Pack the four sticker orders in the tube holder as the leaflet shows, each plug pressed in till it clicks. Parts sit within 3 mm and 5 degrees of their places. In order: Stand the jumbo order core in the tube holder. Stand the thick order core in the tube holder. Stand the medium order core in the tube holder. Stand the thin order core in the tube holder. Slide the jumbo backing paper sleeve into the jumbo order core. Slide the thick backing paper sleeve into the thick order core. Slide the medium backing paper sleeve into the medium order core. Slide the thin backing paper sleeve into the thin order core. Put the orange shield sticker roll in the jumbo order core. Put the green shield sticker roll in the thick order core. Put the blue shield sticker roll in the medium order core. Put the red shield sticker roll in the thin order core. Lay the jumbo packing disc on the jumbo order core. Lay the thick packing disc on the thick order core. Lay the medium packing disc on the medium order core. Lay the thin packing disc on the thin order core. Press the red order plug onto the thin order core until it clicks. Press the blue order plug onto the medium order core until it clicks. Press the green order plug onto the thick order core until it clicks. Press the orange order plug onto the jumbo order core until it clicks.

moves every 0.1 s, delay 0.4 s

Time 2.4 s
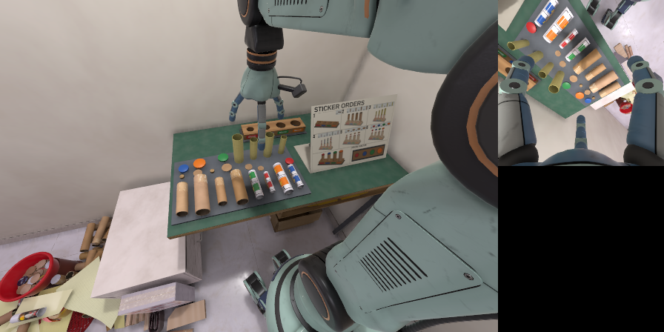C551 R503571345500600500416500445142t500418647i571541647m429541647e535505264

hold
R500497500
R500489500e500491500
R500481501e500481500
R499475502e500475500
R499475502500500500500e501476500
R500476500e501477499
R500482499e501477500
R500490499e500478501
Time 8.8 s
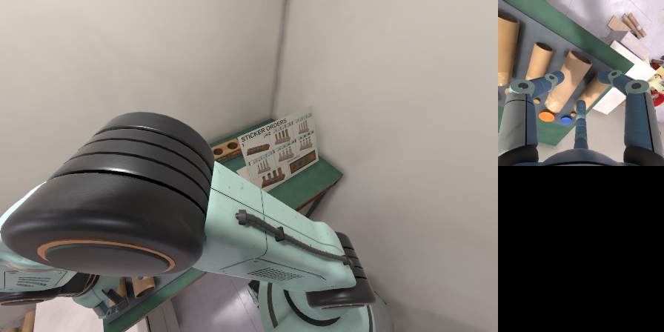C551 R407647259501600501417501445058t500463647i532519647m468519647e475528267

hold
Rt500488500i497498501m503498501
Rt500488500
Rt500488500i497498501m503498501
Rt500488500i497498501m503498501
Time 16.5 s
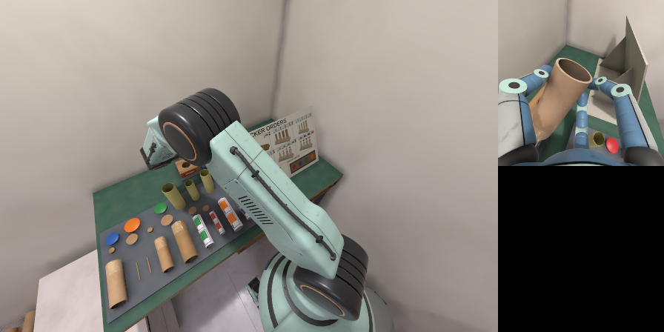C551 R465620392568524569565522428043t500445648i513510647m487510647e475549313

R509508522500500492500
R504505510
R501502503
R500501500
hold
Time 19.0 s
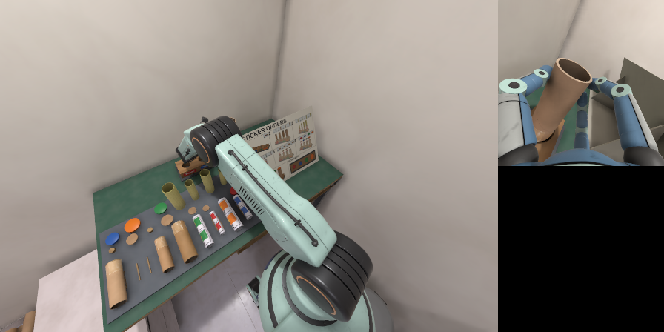C551 R477629417573500569569500427043t500445648i514510647m487510647e476570328

R500512500
R500507500
hold
hold
Rt500488498i504502499m496502499
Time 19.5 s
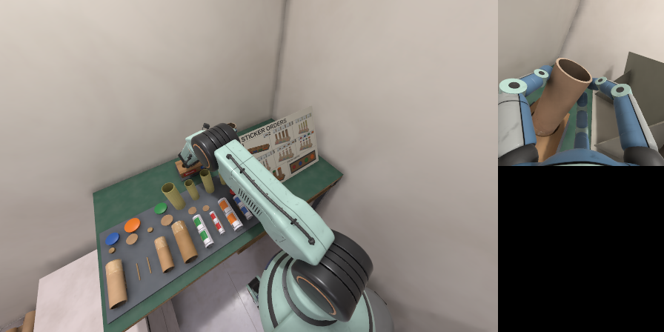C551 R477638417573500568568500427043t500445648i514510647m487510647e475577329

hold
Rt500488498
Rt500492499i504503500m496502500
Rt500497501i506503501m494502501
Ri506502501m494502501
Rt500499501i505501501m494502501
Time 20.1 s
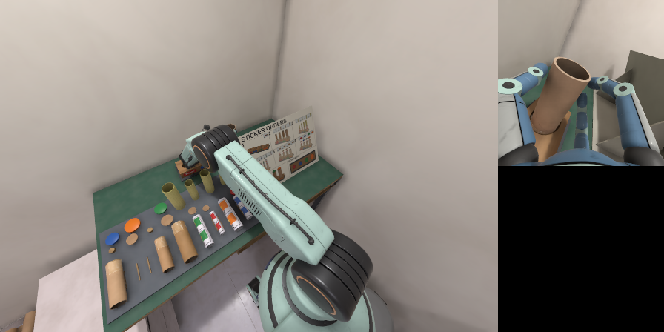C551 R477638417573500569569500427055t500434646i517511646m484511645e475577329

Rt500497500
Rt500496500
Rt500496500
Rt500497500
hold
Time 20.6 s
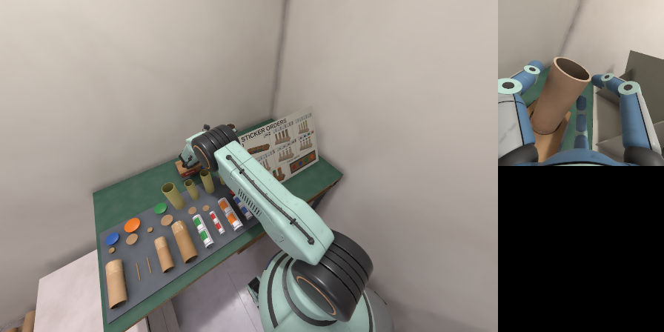C551 R477638417573500569569500427067t500429647i524514647m477514646e475577329

R498499498
R490494489
R481486480
R477474474500500503500
R479465471499500507500
R483463463499500514500
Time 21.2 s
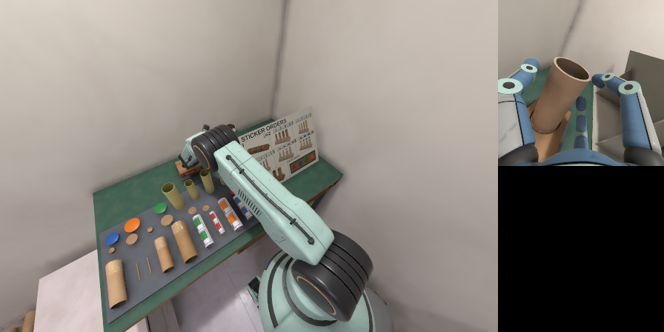C551 R476638416573500569569500427071t500425647i524514647m476514647e475577329

R487469454498500519500
R487479447498502524500
R487490442498504528500
R486499441497506530500
R486504441496508532500
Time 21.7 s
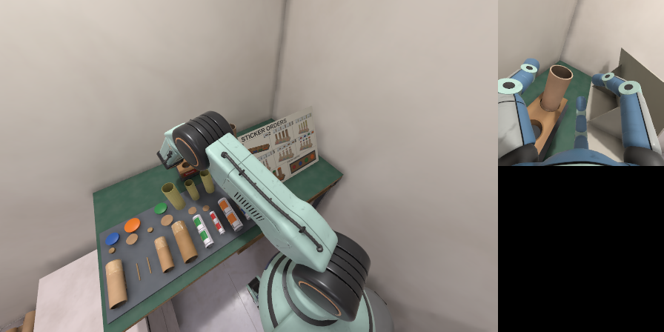C551 R465621397571514569568512428071t500425647i524514647m476514647e473554314

R486508441495512533500
R487510442495515534500
R487513443494518533500
R487514444493520532500
R487515445493522530500
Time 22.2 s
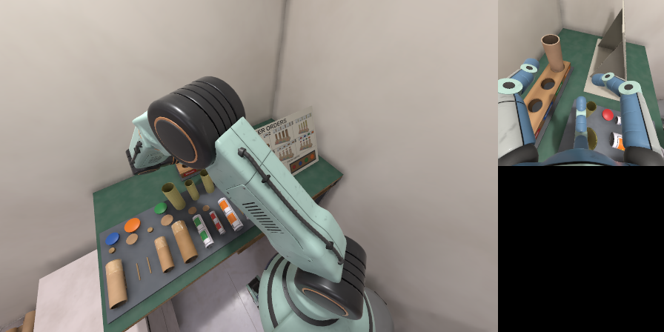C551 R457621364559554560543542420071t500425647i524514647m476514647e481532297

R487517444492525529500
R487518444491527527500
R486519444491527524500
R486521445490527521500
R487522445490527519500
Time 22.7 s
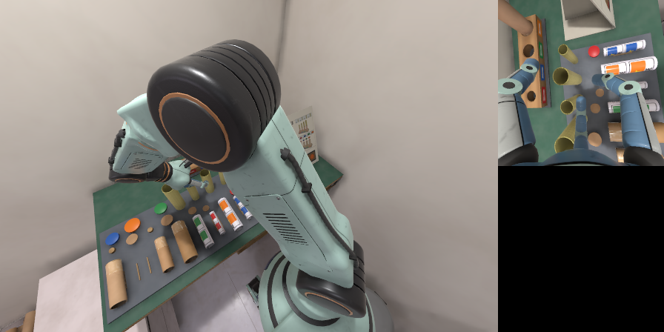C551 R449630333536586535485543411071t500425647i524514647m476514647e491521287

R487523445491526517500
R487523445491523514500
R488523449492519511500
R489521455493516508500
R491518467495509505500
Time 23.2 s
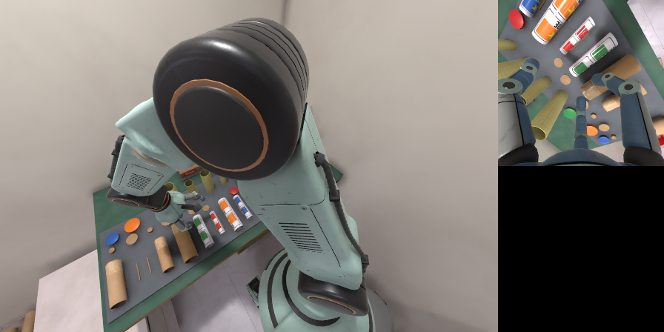C551 R442641302511599510432515428071t500425647i524514647m476514647e495517281

R494514479498503502500
R497508490499501501500
hold
hold
R500500500
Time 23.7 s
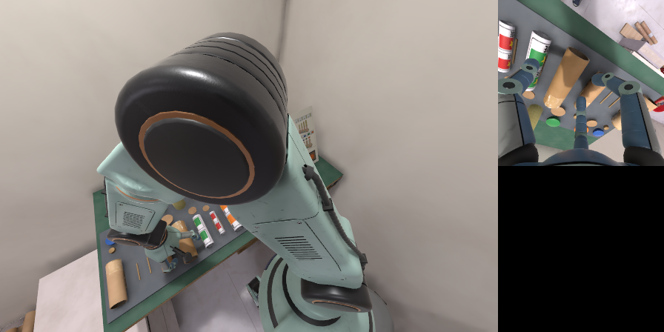C551 R436651281500600501417501445071t500425647i524514647m476514647e489519277

Rt500506500i496498501m503498501
hold
Rt500507500m503498501
Rt500506500i495497500m504498501
Rt500504500i495497499m504497500
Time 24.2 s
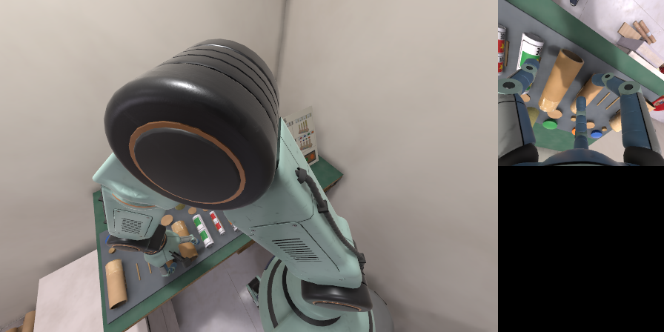C551 R436652280500600500416500445070t500426647i524514647m476514647e489519277

Ri495497499m505497499
Ri495497499m506496499
Rm505497499
hold
hold
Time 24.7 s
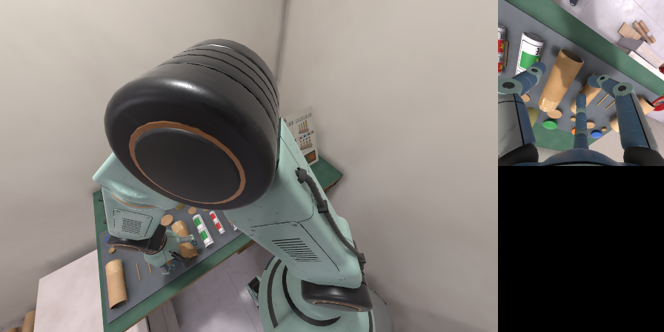C551 R436652280500600500417500445054t500435647i517510647m482511648e489519277

R502510501
R503519502
R503523502
R503521502
R502519502
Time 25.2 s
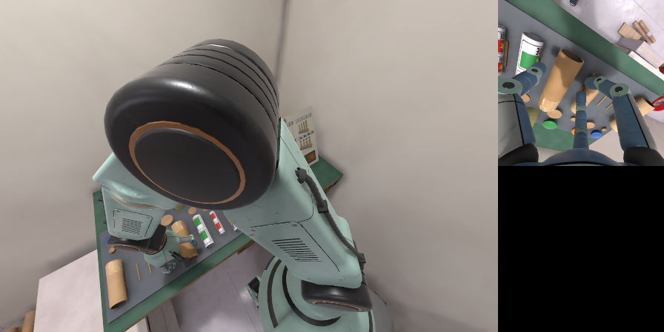C551 R436653281500600500417500445048t500435647i513508647m486508647e488520277

R502516501
R501509500
R500503500
hold
hold
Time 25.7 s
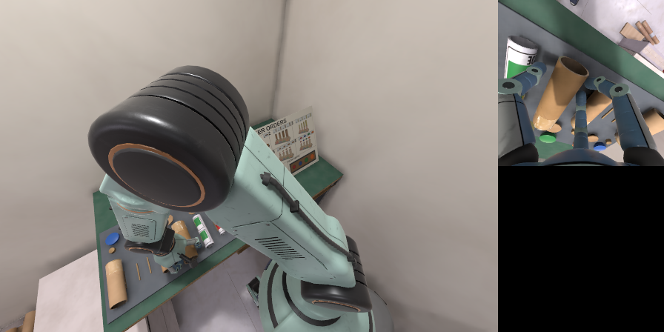C551 R438664281500600500417500445048t500435647i513508647m487508647e481525279

Rt500515501
hold
Rt500514500
Rt500514499
Rt500515499
Rt500515499i501497500m501497499
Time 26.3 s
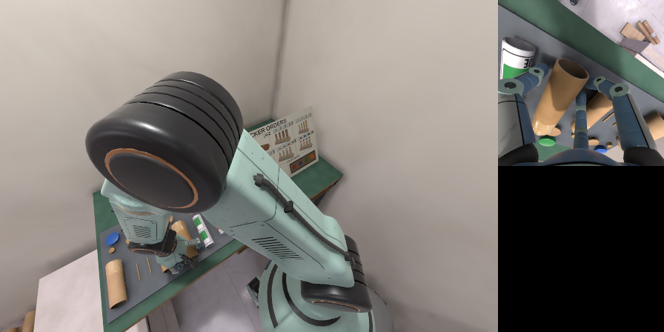C551 R438665281500600500417500445041t500445648i513508647m487508647e480526279

Rt500515498i501494499m501494498
Rt500515498i501493498m501492497
Rt500515498i500492498m502491497
hold
hold
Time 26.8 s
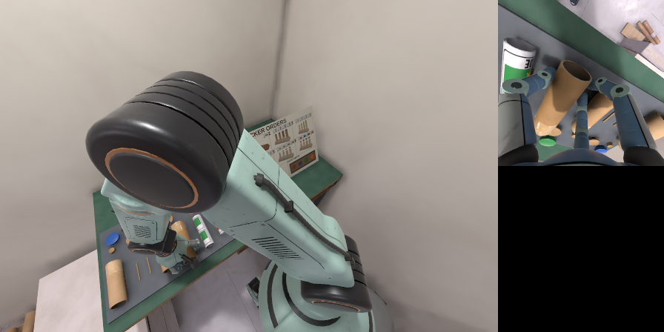C551 R438665282500600500416500445039t500451648i513511647m486510647e480526279

R500486500500497499500
R499470501501494498500
R498456504503490496500
R498449507504485494500
R495445513505481491500
R493446520506478489500
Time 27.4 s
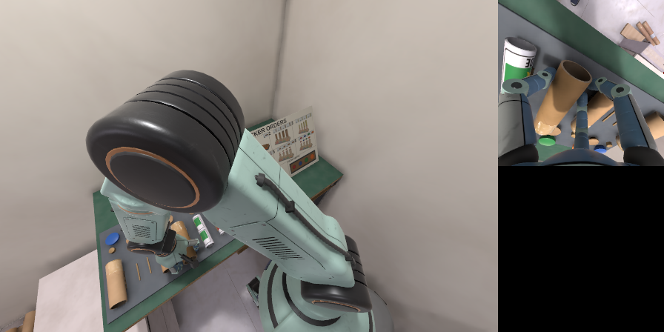C551 R438661282501600500418501443039t500451647i513510647m486510647e485522278

R491449529506476488500
R490453536507475486500
R490460543508475483500
R490468548508474482500
R492476552508475480500
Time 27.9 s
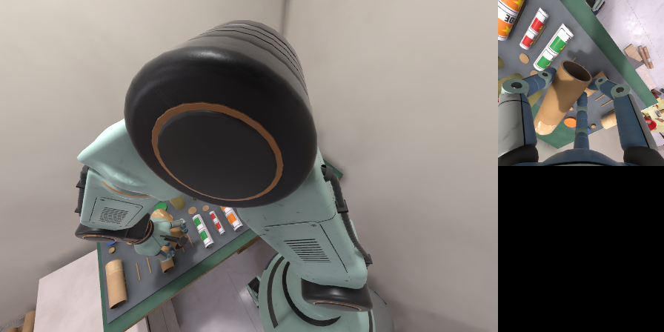C551 R435633289513599511442516420039t500451647i513510647m486510647e495516276

R495481556509476478500
R497488557509477477500
R499493559508478475500
R502498559508481473500
R505502560508483473500
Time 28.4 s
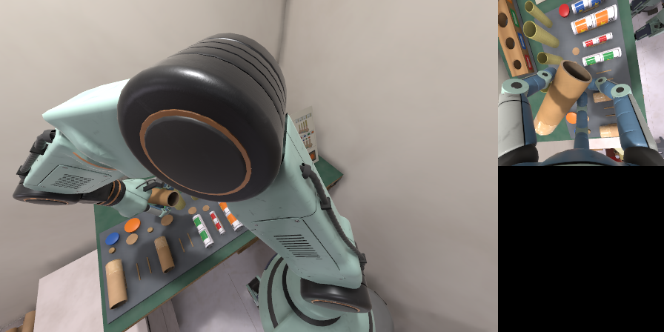C551 R431614315533588533493537407039t500451647i513510647m486510647e486522280

R507506560508485472500
R510509560507488472500
R513512558507491472500
R516515558507493473500
R518517556506496474500
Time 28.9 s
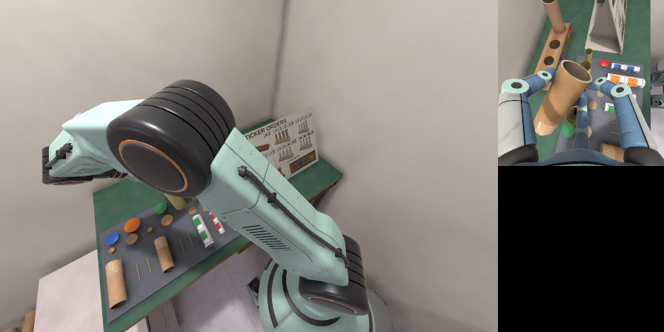C551 R433611344551565556540539417039t500451647i513510647m486510647e476532287

R520518556505498475500
R523519554505499478500
R525521552504501481500
R526521547503501484500
R523520539503501488500
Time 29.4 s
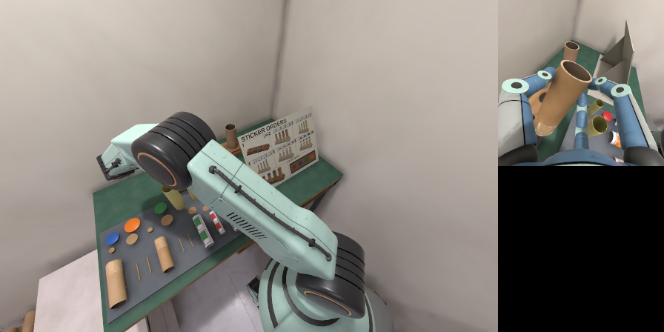C551 R442617378568525569568516428039t500451647i513510647m486510647e465556304

R518516528502500493500
R513513518
R507506508
hold
hold
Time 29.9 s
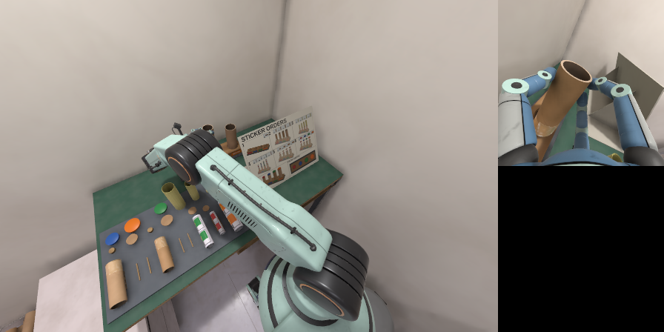C551 R453625401573502568568501427039t500451647i513510647m486510647e465572317

R500501500
hold
hold
hold
R501503502
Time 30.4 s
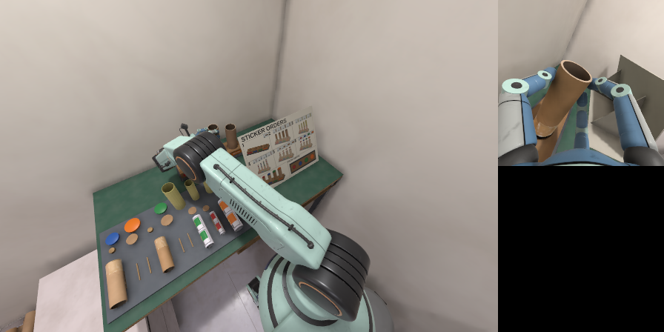C551 R457628405573500569569500427039t500451647i513510647m486510647e467575320

R502507503501500499500
R502509502
R500510501
R500512500
R500515500
R500516500
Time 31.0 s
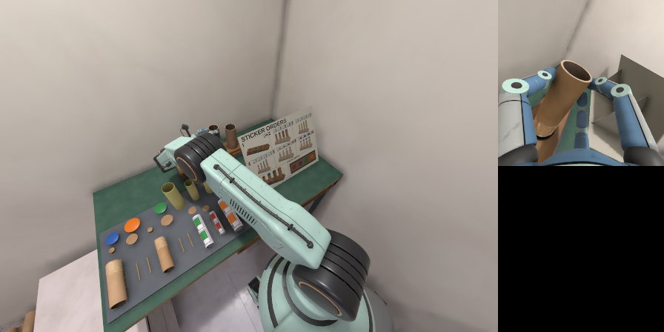C551 R458630406573499569569500427039t500451647i513510647m486510647e466578321

R500516500
R500514500
R500512500
R500507500
hold
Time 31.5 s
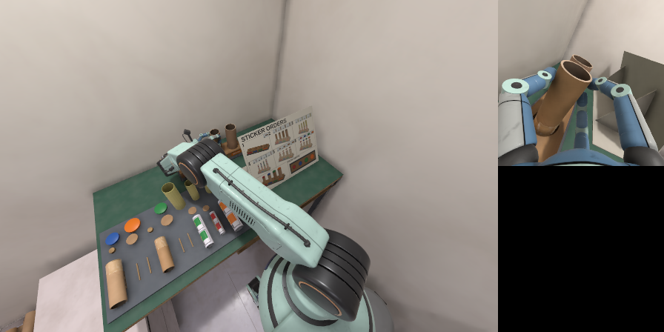C551 R458638406573499569569500427039t500451647i513510647m486510647e466584322

hold
Rt500490500i504502500m496502500
Rt500488499
Rt500488499i503502499m496502499
Rt500488498i503503499m496502499
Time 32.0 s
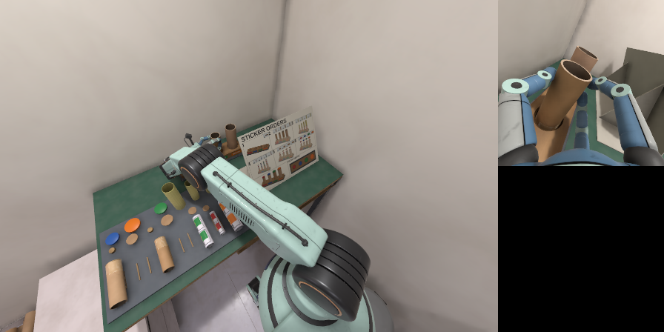C551 R458642406573499569569500427039t500451647i514510647m487510647e465587322

Rt500492499i505502500m495502500
Rt500496500i506502501m494502501
Rt500498501i506501501m494502501
hold
hold
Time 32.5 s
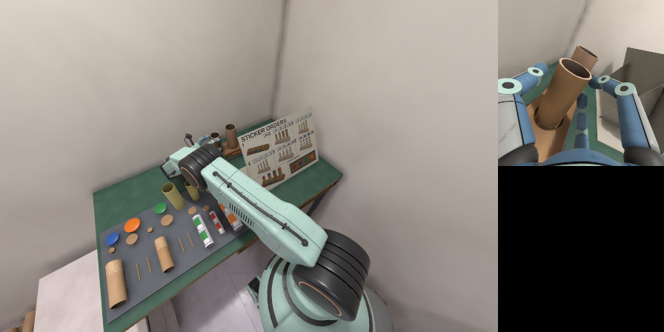C551 R458642406573499569569500427058t500434646i519513646m482512646e465587322

Rt500501500
Rt500501500m499500500
hold
R499499499
R494492491500500501500
R488482483500500502500
R482470478500499507500
R477463475501499512500
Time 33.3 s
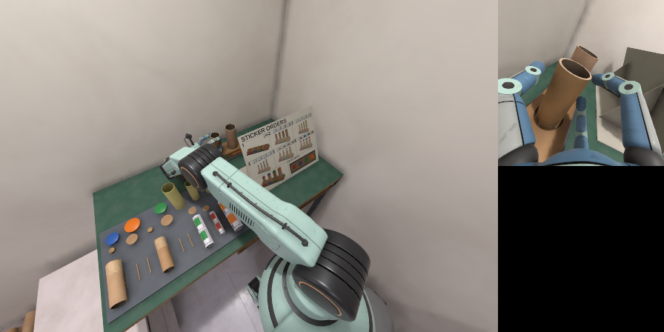C551 R458642406573499569569500427066t500433647i524514647m476514647e465587322

R471467468501499516500
R466477461501500518500
R464484456501501521500
R464489454501501522500
R466493453501502524500
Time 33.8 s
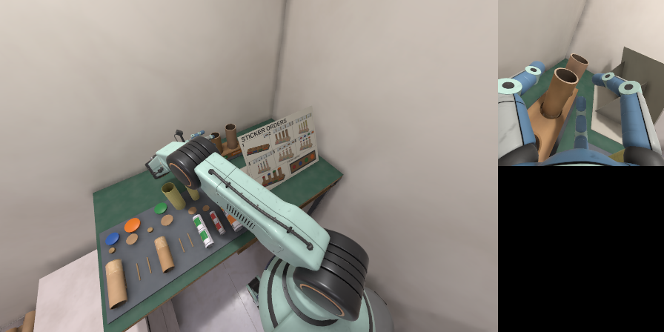C551 R448629396571508570569510429066t500433647i524514647m475514647e463570312

R468496453500504525500
R469498451499505526500
R470500450499507526500
R471502449498508527500
R472503449497510527500
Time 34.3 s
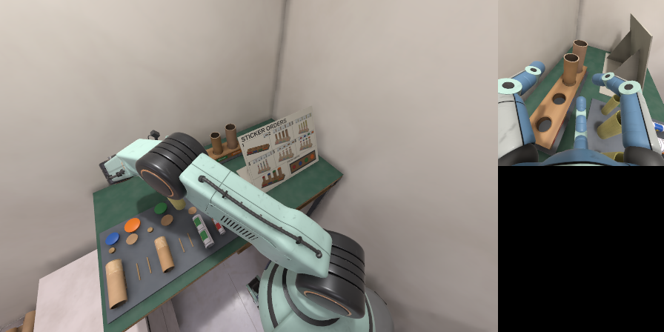C551 R429623371563534569558538428066t500433647i524514647m475514647e460558298

R475505449496511526500
R476506449495513526500
R477507448494515525500
R478508448493516524500
R479509447492516523500
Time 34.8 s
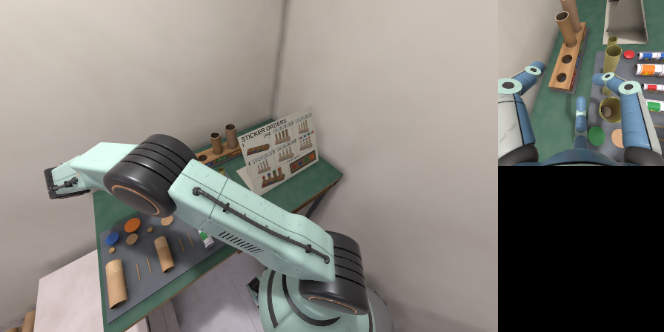C551 R414624346550561562527557422066t500433647i524514647m475514647e460551288

R481510447492517521500
R483511447491518519500
R484513447490518517500
R486514447489518516500
R487514447489518514500
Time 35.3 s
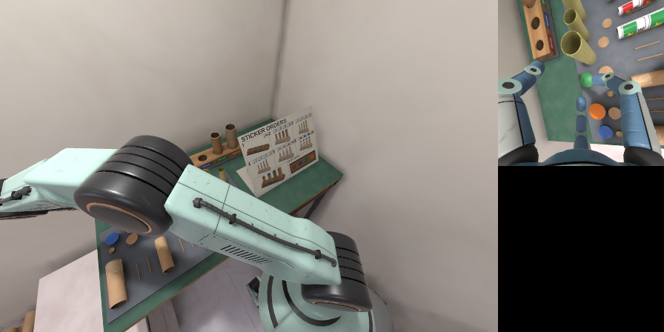C551 R400629314529586541475548416066t500433647i524514647m475514647e463543277

R488516446489517512500
R490519446490517510500
R491520446490516509500
R493521448491514507500
R496523453492511505500
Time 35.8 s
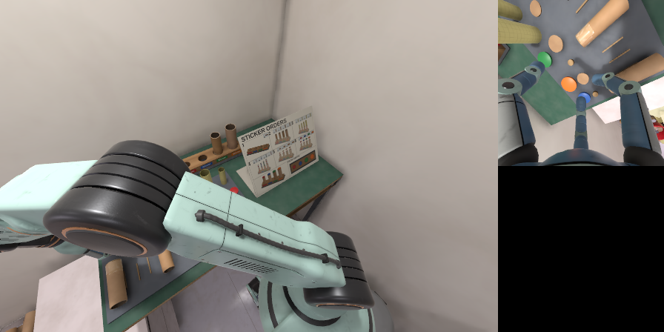C551 R391636284512598519437522426066t500433647i524514647m475514647e464540270

R498524461494508504500
R499522474
R500518486
R500510495499500500500
R500504499
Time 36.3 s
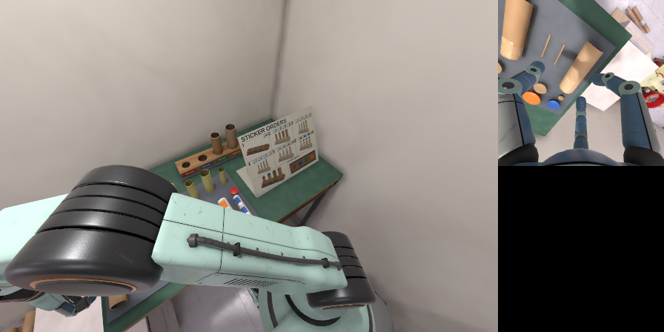C551 R387646258502600503419503442066t500433647i524514647m475514647e463542264

hold
hold
Rt500509500i496498501m503498501
hold
Rt500509500m503498501
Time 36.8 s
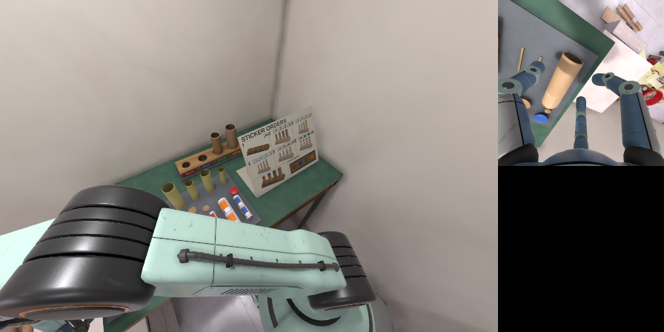C551 R387653250500600500417500445066t500433647i524514647m475514647e460545261

Ri495497500m504498501
Ri495497499m504498500
Rt500501500i494497499m505497500
Ri495497499m506497499
Rm505497499
hold
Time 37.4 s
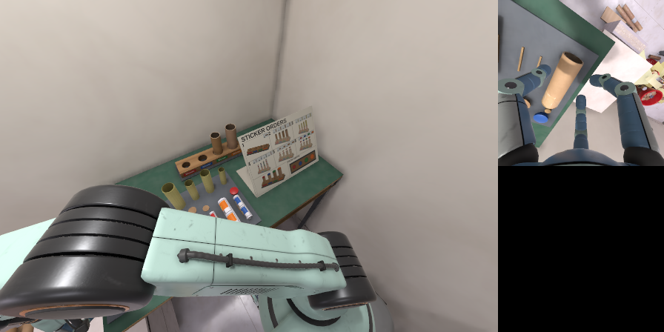C551 R387653250500600500417500445053t500443647i520511648m479512648e461545261

hold
R501509502
R502519503
R502522503
R502521502
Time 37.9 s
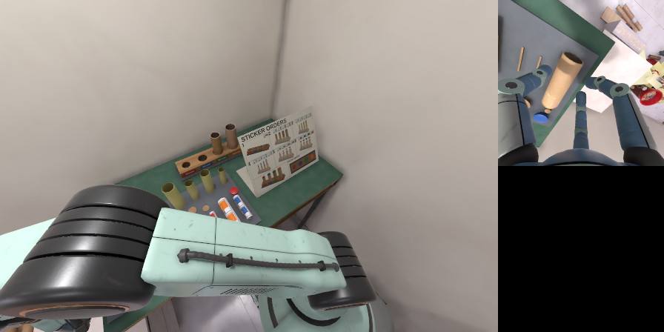C551 R387653250500600500417500445043t500443647i514508647m486508647e461545261

R502519501
R501515501
R501509501
hold
hold
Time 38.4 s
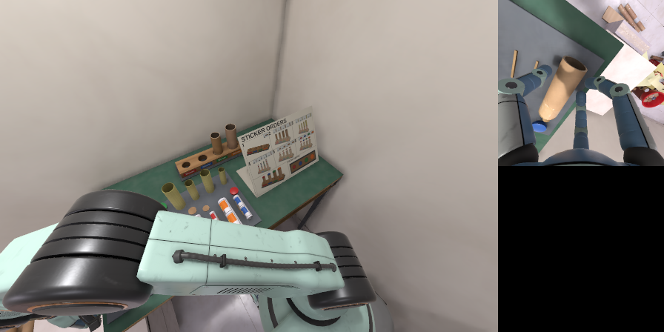C551 R388663251500600500417500445043t500443647i514508647m486508647e458549261

hold
Rt500514500
hold
Rt500513500
Rt500513499
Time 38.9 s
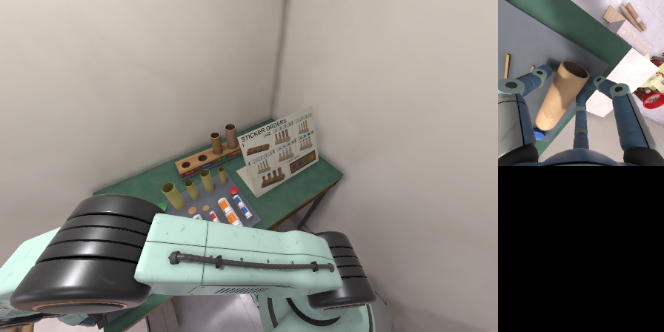C551 R388666252500600500417500445043t500443647i514508647m486508647e457550261

Rt500514498i499498499m501497499
Ri499496498m502495498
Ri499493498m503493497
Rt500512498i499492498m503491497
Ri498491498m504490497
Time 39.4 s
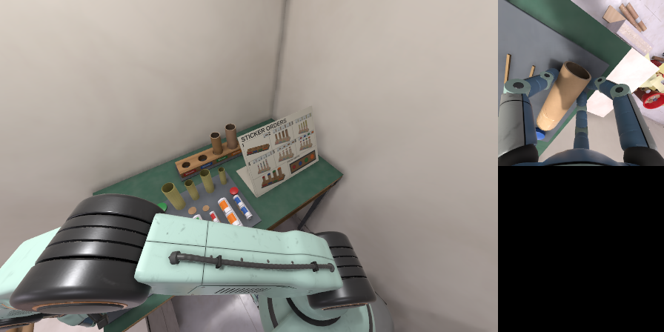C551 R388666252500600500417500445036t500455647i513510647m486510647e457550261

hold
hold
R500488503501498500500
R499475510502495499500
R498469526505490497500
R498470542507485494500
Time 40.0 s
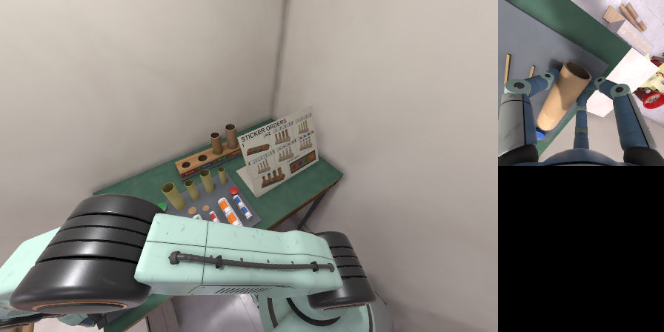C551 R388666252500600500417500445035t500455647i513509647m487509647e457550261

R499472552509482492500
R500476555510480491500
R503479556511478488500
R505481556512476486500
R506483557512476484500
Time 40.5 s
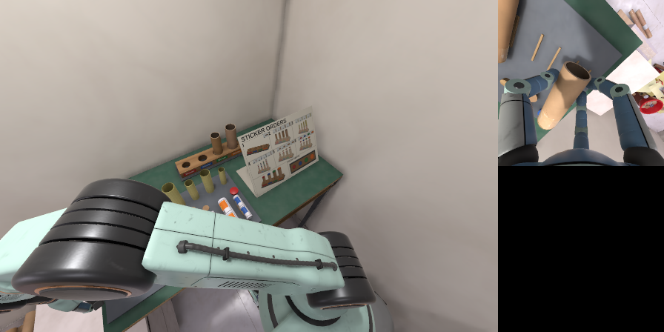C551 R388654263504600507426507434035t500455647i513509647m487509647e459546265

R508485557512476482500
R511486557512477479500
R513487556512478477500
R514488557511479474500
R515489556510481473500
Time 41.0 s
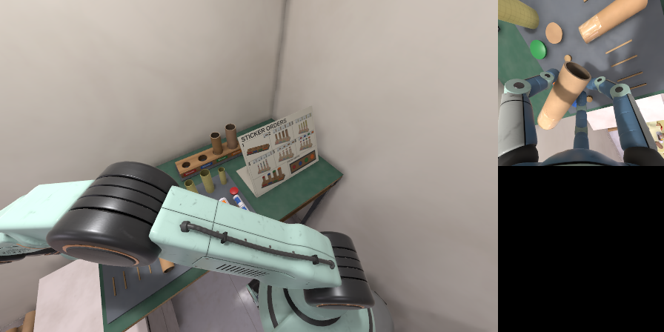C551 R390642293519594529463534414035t500455647i513509647m487509647e458549272

R517490557509484471500
R519491555508486470500
R522493555506489470500
R523493555505491470500
R525494554505494470500
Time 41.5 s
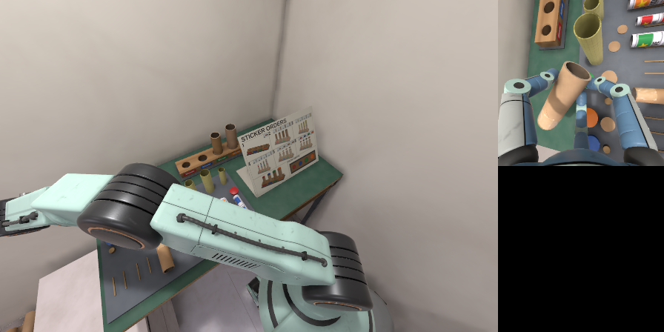C551 R399634328540570558524553419035t500455647i513509647m487509647e454560281

R527495554504496470500
R528497553503498472500
R530498552502500474500
R533500551502502477500
R534502550501503479500
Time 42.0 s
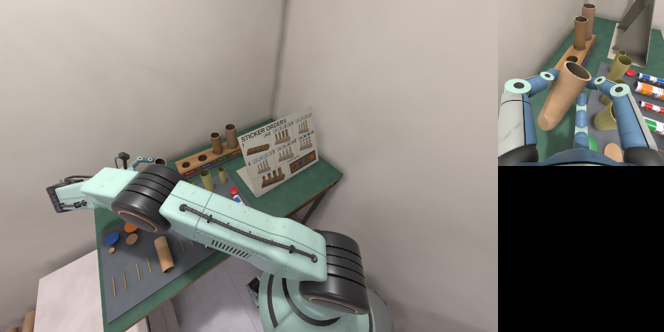C551 R412628358560537571562534430035t500455647i513509647m487509647e452574292

R532505544501503483500
R529509537501502488500
R521512525501501493500
R512513513
R505509505
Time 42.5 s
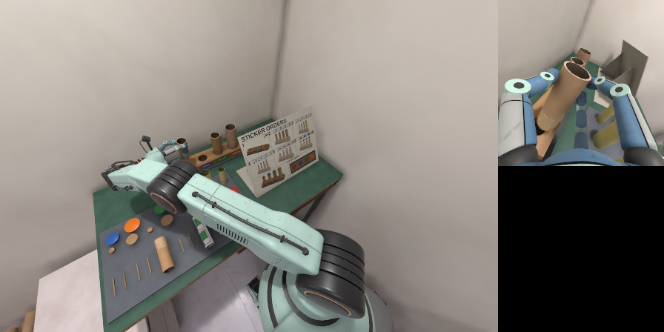C551 R428627383571509570570508429035t500455647i513509647m487509647e455585305

hold
hold
hold
hold
hold
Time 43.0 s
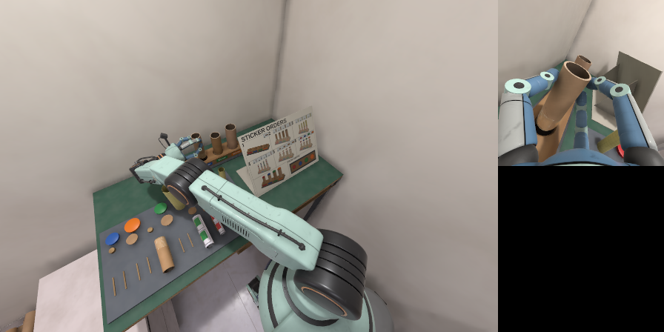C551 R437632395573500568568500427035t500455647i513509647m487509647e458591312

hold
R500502500
R501505500
R501507500
R500509500
R500512500
R500514500
R500516500
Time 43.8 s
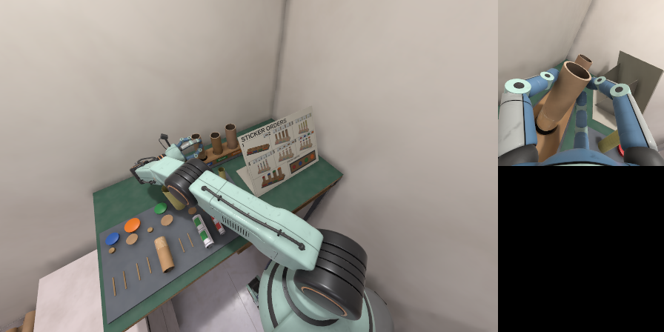C551 R438634395573500569569500427035t500455647i513509647m487509647e458592312

R500516500
R500515500
R500512500
R500510500
hold
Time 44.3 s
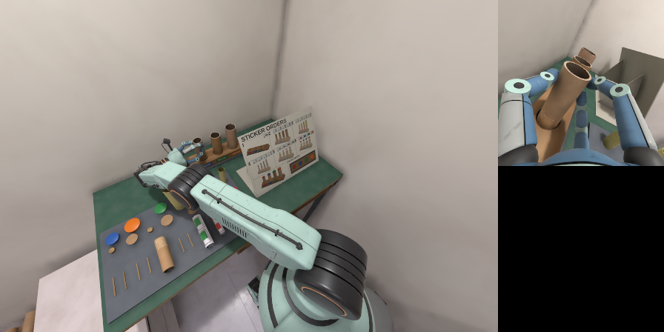C551 R438640395573500569569500427035t500455647i513509647m487509647e458598312

hold
hold
Rt500488500i504502500m496502500
hold
Rt500488500
